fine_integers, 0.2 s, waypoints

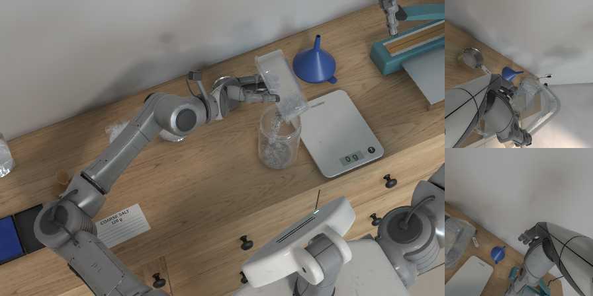R 520 -386 433, 0 0 -100, 100 0 0, 104, tips 9 -10 133, 25 112 135, 7 113 135, -11 113 131. L 553 -179 244, -42 -91 5, -71 36 60, 82, tips 11 -2 134, 25 -98 136, 7 -101 136, -11 -102 131. Camera -287 297 1591, 48 -20 -86, -41 -91 -2
51962,-38619,43310,-22196,-22183,-1,10370,876,-994,13308,2491,11222,13493,654,11266,13535,-1140,11305,13136,55284,-17878,24409,11919,-9607,3990,8160,1055,-152,13402,2518,-9808,13556,707,-10057,13550,-1060,-10158,13119

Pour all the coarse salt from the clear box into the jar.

51949,-38582,43310,-22203,-22199,6,10370,877,-993,13308,2491,11221,13493,654,11266,13535,-1140,11305,13136,55401,-16585,23905,10859,-8701,4867,6782,756,-4862,12703,2376,-7531,13478,612,-8538,13436,-1066,-9321,13136
